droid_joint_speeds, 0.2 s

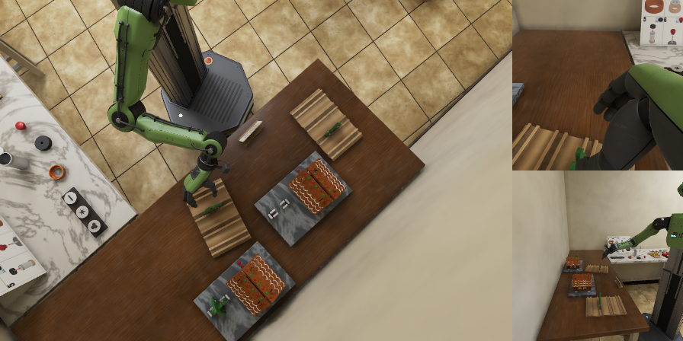R joints -7 50 103 -103 142, 377 -567 164, 38 -38 -84, -63 -78 6, 58, tips 15 10 125, 21 83 125, 4 83 125, -12 84 122. Torso joints 851. Base. Camera 576 -582 1397, -6 14 -99, 91 41 0

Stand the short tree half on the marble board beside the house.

[0.22, -0.24, -0.45, 0.16, -0.01, 0.40, 0.000, 0.000, 0.000, 0.000, 0.000, 0.000, 0.000, 0.000, 0.000, 0.000, 0.000, 0.000, 0.000, 0.000, 0.000, 0.00]
